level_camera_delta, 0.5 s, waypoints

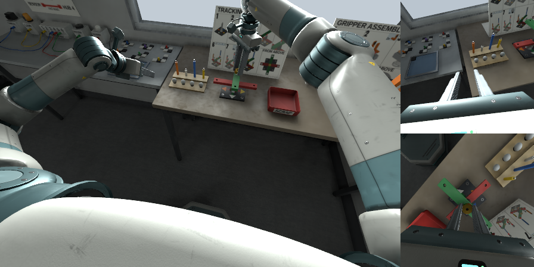R 178 438 635, 0 100 0, -41 0 91, 29. L -236 419 584, 23 70 67, 94 0 -33, 42. Base. Camera 568, 0 84 54, 100 0 0

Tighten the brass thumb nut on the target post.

R500501500500633500494 L500500500 B500500500
